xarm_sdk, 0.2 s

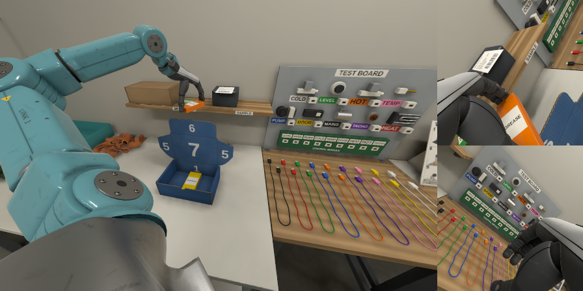R 524 -126 1088, 29 19 -94, 79 51 35, 36, tips 15 22 124, 21 72 125, 5 72 126. L 376 573 1162, 3 1 -100, -96 -28 -3, 90, tips 15 5 125, 21 -100 125, 4 -100 125. Base. Head 54 34. Camera 136 72 1342, 49 67 -56, 81 -59 0
right.set_servo_cartesian([524.1, -125.7, 1088.5, 159.7, -0.1, 123.0])
right.set_gripper_position(318)
right.move_thumb(14.7, 21.5, 124.4)
right.move_index(21.4, 72.4, 125.2)
right.move_middle(4.5, 72.4, 125.7)
left.set_servo_cartesian([375.6, 572.7, 1162.2, -178.3, 0.2, -73.7])
left.set_gripper_position(801)
left.move_thumb(14.6, 5.5, 124.5)
left.move_index(21.0, -99.8, 125.4)
left.move_middle(3.9, -100.2, 125.2)
base.move(0.0, 0.0, 0.0)
head.move(54.0, 34.0)

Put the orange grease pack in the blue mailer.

right.set_servo_cartesian([524.0, -125.9, 1088.5, 159.7, 0.0, 123.0])
right.set_gripper_position(317)
right.move_thumb(14.9, 21.4, 124.4)
right.move_middle(4.6, 72.5, 125.7)
left.set_servo_cartesian([345.3, 549.9, 1161.2, -179.0, 0.2, -88.2])
left.set_gripper_position(670)
left.move_thumb(15.1, -8.8, 125.9)
left.move_index(21.3, -90.6, 127.0)
left.move_middle(4.1, -96.5, 125.3)
base.move(-0.1, 0.0, 0.0)
